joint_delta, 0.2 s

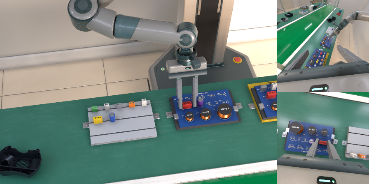R joints 65 52 -85 125 -131 81 75, 556 -245 37, 35 0 -94, 0 -100 0, 38. L joints 43 46 -14 119 -80 85 -1, 547 190 312, 19 -79 -58, -86 -42 29, 128. Torso joints 667. Base. Camera 1511 -536 1306, -63 8 -77, 15 99 -2

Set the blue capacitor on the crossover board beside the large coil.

R518506512514525517497500 B500500500
